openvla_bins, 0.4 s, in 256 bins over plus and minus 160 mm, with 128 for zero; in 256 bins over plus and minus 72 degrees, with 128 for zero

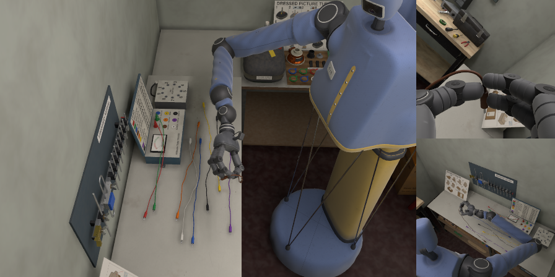R 70 141 1565, -1 89 -45, -77 -30 -56, 0, tips 0 -14 159, 15 5 160, -15 12 161. Base. Camera 2503, -2 -64 -77

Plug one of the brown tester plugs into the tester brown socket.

123 85 90 115 150 123 0 128 128 128 128 128 128 128 128 128 128 128 128
